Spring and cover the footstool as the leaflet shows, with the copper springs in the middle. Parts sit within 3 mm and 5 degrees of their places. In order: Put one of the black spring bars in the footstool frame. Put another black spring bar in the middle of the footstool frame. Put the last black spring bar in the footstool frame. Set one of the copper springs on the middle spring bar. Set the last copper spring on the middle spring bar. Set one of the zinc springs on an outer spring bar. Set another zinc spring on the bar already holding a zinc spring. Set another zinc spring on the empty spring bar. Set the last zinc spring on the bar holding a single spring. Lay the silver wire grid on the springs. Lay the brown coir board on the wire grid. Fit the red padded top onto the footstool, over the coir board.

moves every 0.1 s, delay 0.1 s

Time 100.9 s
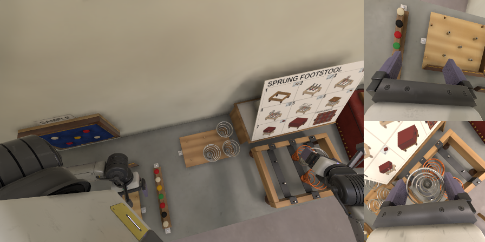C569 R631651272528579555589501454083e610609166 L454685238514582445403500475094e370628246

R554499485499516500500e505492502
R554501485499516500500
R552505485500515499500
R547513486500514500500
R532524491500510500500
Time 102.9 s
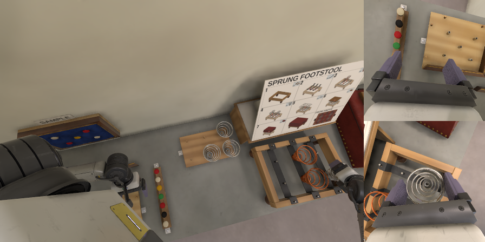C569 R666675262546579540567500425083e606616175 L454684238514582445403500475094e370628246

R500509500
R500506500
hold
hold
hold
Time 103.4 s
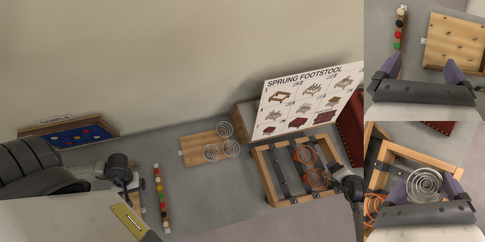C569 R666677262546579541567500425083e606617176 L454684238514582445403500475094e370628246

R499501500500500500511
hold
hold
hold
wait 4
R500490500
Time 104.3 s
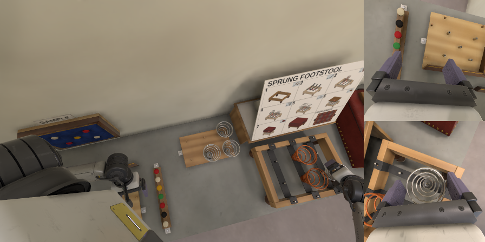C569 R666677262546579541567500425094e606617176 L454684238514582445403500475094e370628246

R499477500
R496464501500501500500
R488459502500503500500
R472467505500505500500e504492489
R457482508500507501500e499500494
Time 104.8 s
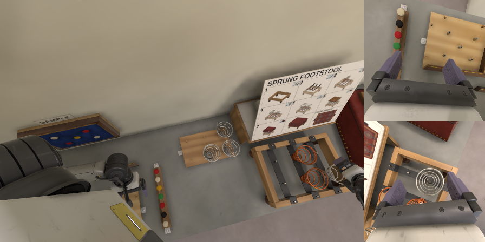C569 R660660263548579539564500423094e608612170 L454684238514582445403500475094e370628246

R450495509500509501500
R447501510500509500500
R447504510500509500500
R448504510500509501500
R447504510499509501500e489517516
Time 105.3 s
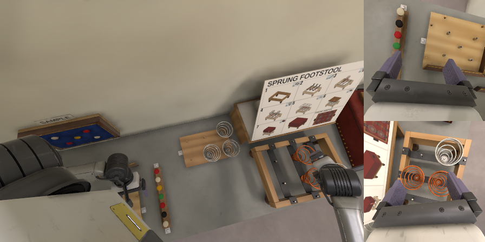C569 R632660268553579531550500413094e603620173 L454685238514582445403500476094e370628246

R448504510499509500500e497506520
R448504510500509500500e505494525
R448503510500509500500e506490530
R448503510500509501500e501494534
R447504510499509501500e495500536
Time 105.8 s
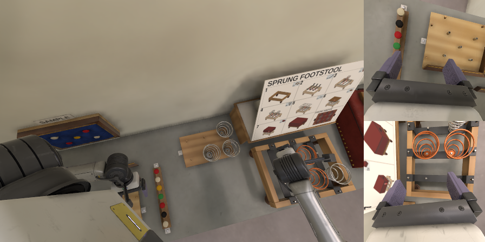C569 R603661273557579521534500406094e603620186 L454684238514582445403500476094e370628246

R446505509499509501500e490504538
R447504510500509501500e488502540
R447503510500509501500e488497544
R448503510500509500500e486494546
R447504509499509500500e482493548
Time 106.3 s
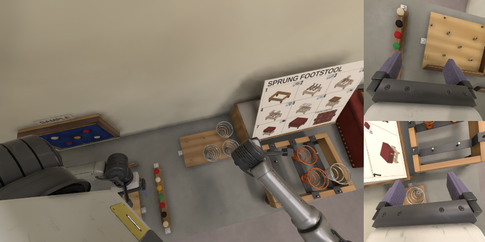C569 R574663278559580511517500402094e597619209 L454684238514582445403500476094e370628246

R447504509499509501500e478493548
R447504510500509501500e475492547
R449507509500509501500e472492545
R455517508500508501500e470493539
R464527506500506500500e471495532
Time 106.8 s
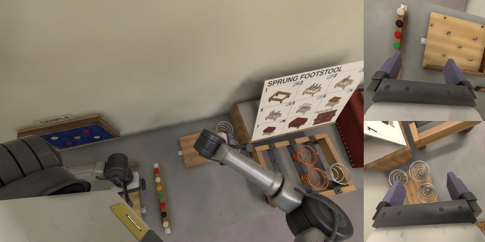C569 R547668283560580501501500400094e583615233 L454684238514582445403500476094e370628246

R478532504500504500500e478495524
R490531502e486499513
R497523501
R499515499
R500508499500500501500
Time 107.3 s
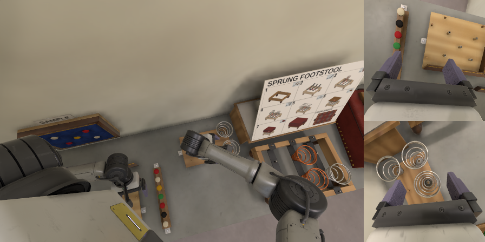C569 R540682284560580499497500400094e575616240 L454684238514582445403500476094e370628246

hold
hold
hold
R500509500
R500518500
R500523500
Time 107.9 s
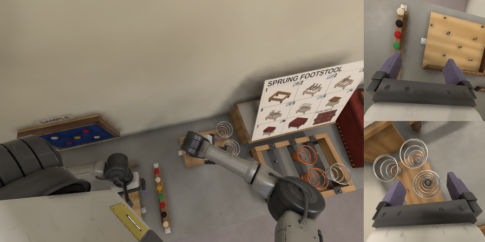C569 R541685284560580498497500400094e573618239 L454684238514582445403500475094e370628246

R500523500
R500518500
R500513500
R500506500
hold
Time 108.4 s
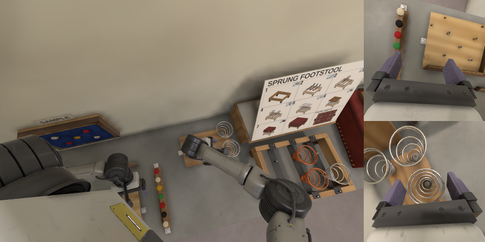C569 R541695284560580498497500400094e570622238 L454684238514582445403500476094e370628246

hold
R500500500500500500460
R500500500500500500460
R500500500500500500460
R500500500500500500460
R500500500500500500490
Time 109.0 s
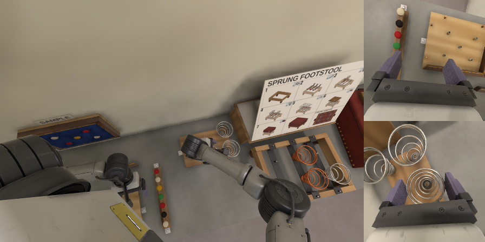C569 R541695284560580499497500400083e570622238 L454684238514582445403500475094e370628246

R500500500500500500490
R500500500500500500490
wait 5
R500490500
R500477500
R500464501
R501454501e516477507
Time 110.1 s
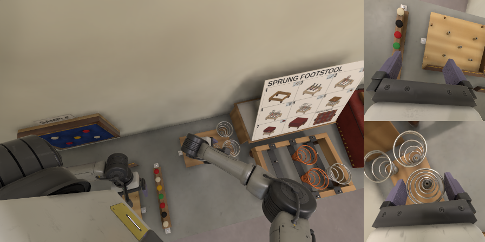C569 R541686284559580499498500400083e573618239 L454684238514582445403500475094e370628246

R502448500e518465513
R505447500499499500500e519460513
R512449500499497500500e521454511
R521453500500495500500e526455503
R534461501500493499500e531461492
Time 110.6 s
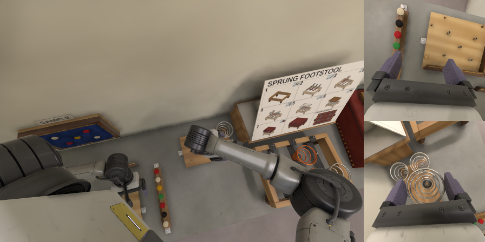C569 R546659284559581502502500400083e585597244 L454685238514582445403500475094e370628246

R543471501499491499500e534467482
R549483501500489500500e535472474
R553492501500487500500e534476469
R554497500500487500500e531479467
R553499501500487500500e527481467
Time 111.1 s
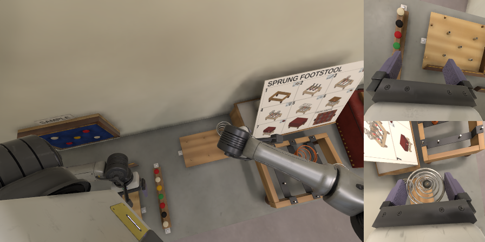C569 R572650285558580514523500403083e603582230 L454684238514582445403500475094e370628246

R553500501500487500500e524484466
R553500501500487500500e522485465
R553500500500487500500e519491464
R553500500501487500500
R552500500501488500500
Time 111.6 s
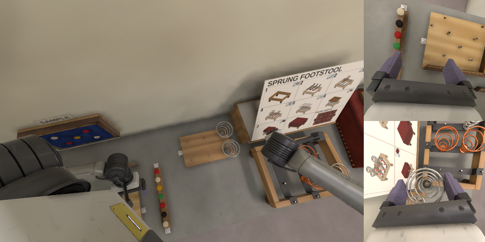C569 R601650285553580528546500411083e615575211 L454684238514582445403500475094e370628246

R552500501500488500500
R553499501500487500500
R553499500500487500500e507490478
R553500500500487500500e505491483
R552500501500487499500e503493488
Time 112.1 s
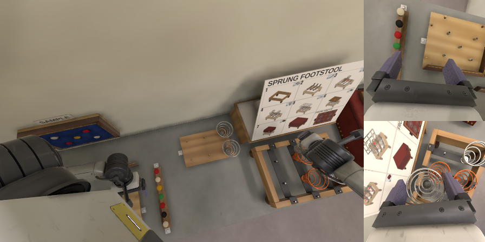C570 R630650286544581539566500425083e619571198 L454684238514582445403500475094e370628246

R552500501500487500500e502495493
R552501500500488500500e500497498 Le500499500
R549505500500488500500e499506501
R545511501500488500500e497513506
R531524500501492500500e496521512
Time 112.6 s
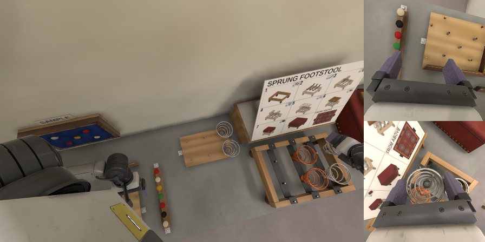C569 R657653286534581548582500443083e619573198 L454685238514582445403500475094e370628246

R516531500501496499500
R504532501
R499526501
R498518501
R499513500
